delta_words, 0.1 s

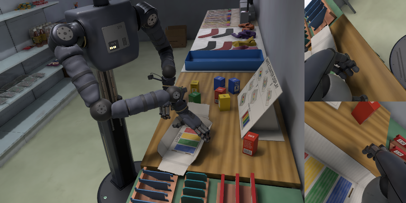R 93 737 957, -19 98 9, 89 21 -41, 96, tips 15 -36 106, 21 130 107, 4 131 109, -13 131 104, -30 124 85. L -11 735 1161, 7 98 19, 35 -20 92, 47, tips 15 -16 125, 21 -78 125, 4 -78 126, -12 -78 122, -21 -38 55. Base. Camera 825, -6 49 87, 99 12 0

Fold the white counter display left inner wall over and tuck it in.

R left 1 down 19 cw 1t500500501i500500501m500500500r500500500l499501499 L left 1 down 19 tipaway 0 close 1t500500500i500501500m500501499r500501500l500500501 B500500500
